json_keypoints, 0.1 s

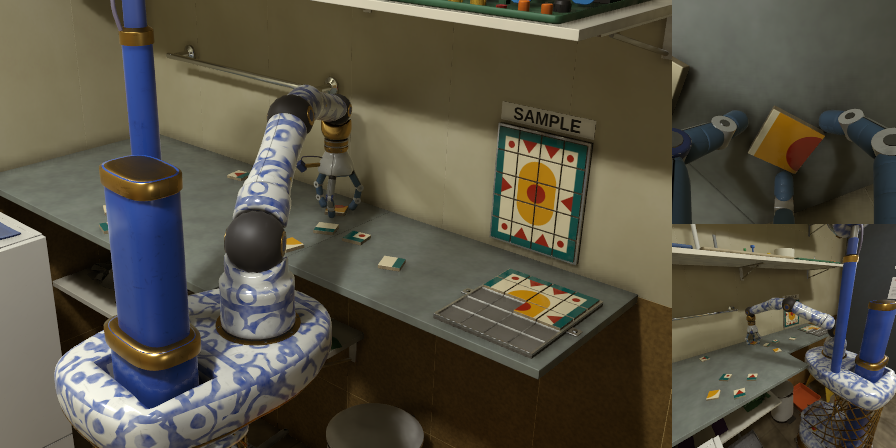R 577 344 16, -1 -1 -100, 83 55 -1, 68, tips 0 -42 147, 36 20 147, -36 21 147. Base. Camera -816 -1154 838, 63 67 -39, 73 -68 1
{"arm": {"points": [578.3, 344.7, 135.8, 541.0, 319.5, 16.2, 614.0, 368.1, 15.4], "thumb": [0.0, -42.0, 146.6], "index": [36.2, 20.4, 146.7], "middle": [-36.4, 21.0, 146.9]}, "base": [0.0, 0.0, 0.000]}

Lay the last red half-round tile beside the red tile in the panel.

{"arm": {"points": [578.2, 344.6, 132.8, 541.1, 319.4, 13.1, 614.2, 368.0, 12.4], "thumb": [0.0, -42.2, 146.6], "index": [36.3, 21.4, 146.6], "middle": [-36.1, 20.7, 146.9]}}
